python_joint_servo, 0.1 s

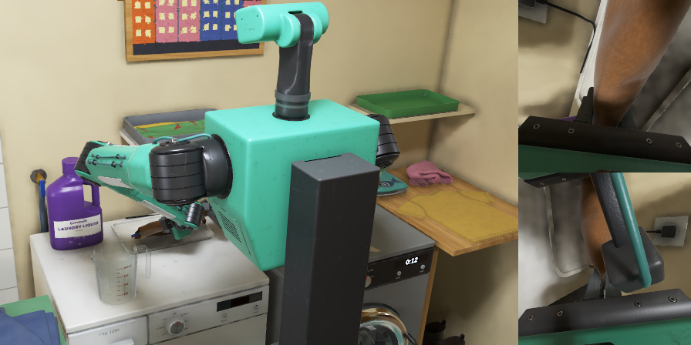R joints 50 34 -84 99 -3 -55 -13, 666 -93 95, 82 18 -54, 52 16 84, 4. L joints 76 11 -125 82 12 -67 38, 698 40 58, 84 7 -54, -52 -16 -84, 26. Torso joints 802. Base. Camera -1005 691 991, 80 -47 -38, -49 -87 5
right.servo_j([0.868, 0.588, -1.464, 1.726, -0.060, -0.953, -0.232])
right.gripper.move(0.004)
left.servo_j([1.321, 0.186, -2.174, 1.438, 0.212, -1.177, 0.670])
left.gripper.move(0.026)
torso.move(0.802)
base.move(0.000, 0.000, 0.000)

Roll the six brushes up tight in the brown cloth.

right.servo_j([0.865, 0.584, -1.460, 1.707, -0.068, -0.934, -0.227])
right.gripper.move(0.005)
left.servo_j([1.316, 0.180, -2.171, 1.415, 0.214, -1.163, 0.664])
left.gripper.move(0.024)
